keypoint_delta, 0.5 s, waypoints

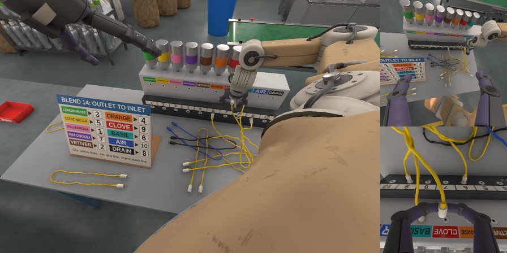R 194 516 532, 9 91 41, -98 0 20, 8, tips 0 -14 129, 0 11 129. L -133 152 287, 33 82 48, 94 -25 -22, 126, tips 0 75 146, 0 -74 147. Base. Head -45 52. Camera 706, 0 79 61, 100 0 0

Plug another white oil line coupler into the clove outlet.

R504521546486498507501498501t500516490i500475482 L500500500 B500500500
